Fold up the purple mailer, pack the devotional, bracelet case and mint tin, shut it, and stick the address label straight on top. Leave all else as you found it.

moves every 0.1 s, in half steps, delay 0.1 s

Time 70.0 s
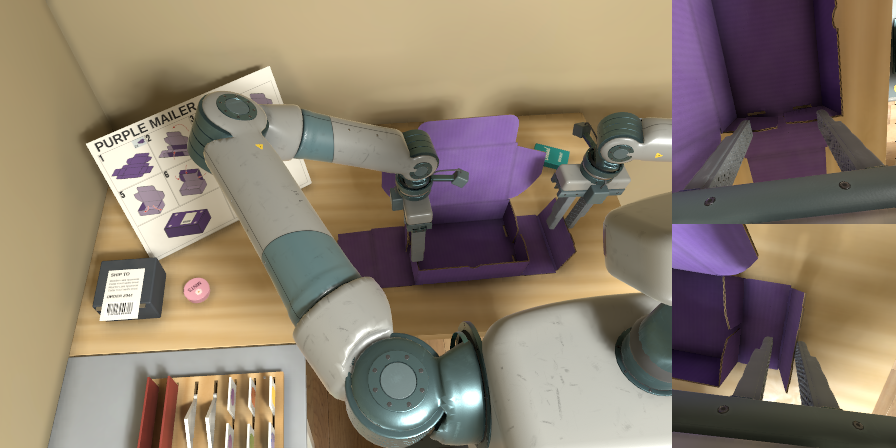C556 R610748418491600499599509510030e695666392 L531749410507600498510497401086e454644389

R558494506497502522491
R590506509497502530500
R600526508499500532479
R594554507497500530500
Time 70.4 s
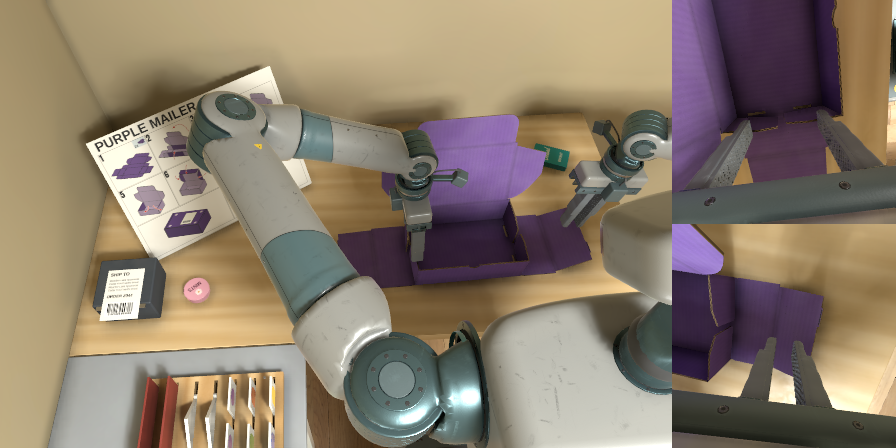C556 R620749420478597498597522509009e710667378 L531749410507600498510497401086e454644388

R576570507499500524500
R544576504499500516500e519524467
R510570500500500510500
R468542497
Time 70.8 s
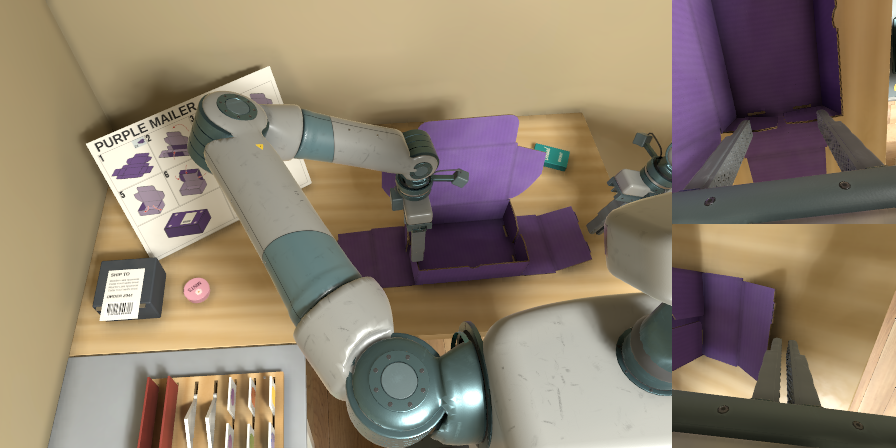C556 R632759421465594496593535509008e716670369 L531749410507600498510497401087e454644388

R436508494
R418474491
R414452491500500500507
R412442489500500500500
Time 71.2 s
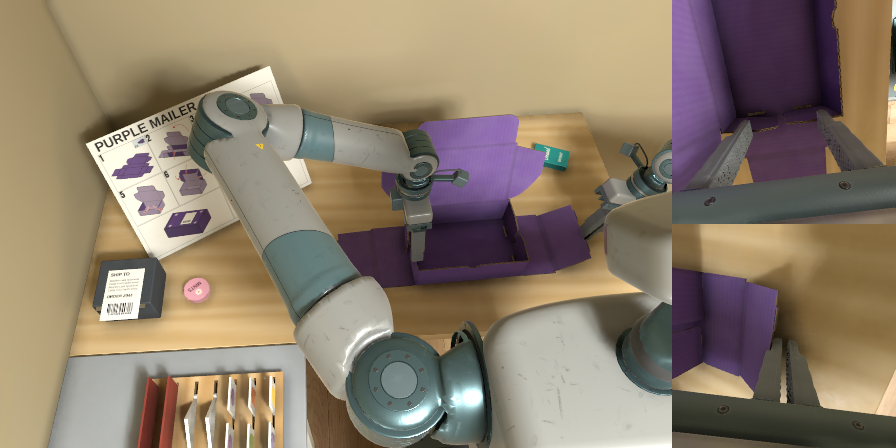C556 R623762420463593496592537509007e711673374 L531749410507600498510497401086e454643389

R414438491500500500514
R412442491e458486550
R408450491500500500510
R396462490500500502500
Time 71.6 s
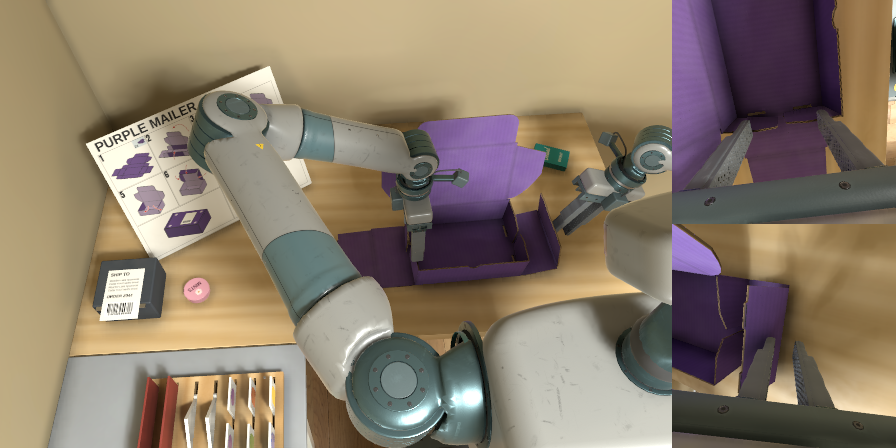C556 R608752418463593496592537508034e704671383 L531749410507600498510497401086e454644389

R390476490500500502507
R390496490502500494500
R402514490503500482516
R434528492503500466500
